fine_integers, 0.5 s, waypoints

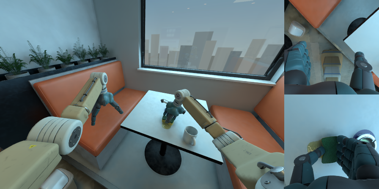R 586 -466 869, 27 5 -96, 62 -78 13, 38, tips 0 -36 181, 43 28 184, 14 28 184, -14 28 184, -43 28 184. L 680 -1 982, 0 0 -100, 0 -100 0, 156, tips 0 97 180, 43 -93 183, 14 -93 183, -14 -93 183, -43 -93 183. Camera 112 -39 1432, 81 -32 -49, -37 -93 0
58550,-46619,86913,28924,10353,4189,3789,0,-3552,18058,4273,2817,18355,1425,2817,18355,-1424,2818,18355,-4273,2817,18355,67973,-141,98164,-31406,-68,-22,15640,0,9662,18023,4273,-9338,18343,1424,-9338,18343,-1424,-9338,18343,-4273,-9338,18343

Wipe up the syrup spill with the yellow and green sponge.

55887,-43336,86608,29016,10366,4147,2283,0,-3006,17958,4273,2523,18276,1424,2523,18276,-1424,2525,18277,-4273,2523,18277,67976,-139,98142,-31403,-69,-22,15640,0,9662,18023,4273,-9339,18343,1424,-9339,18343,-1424,-9339,18343,-4273,-9339,18343
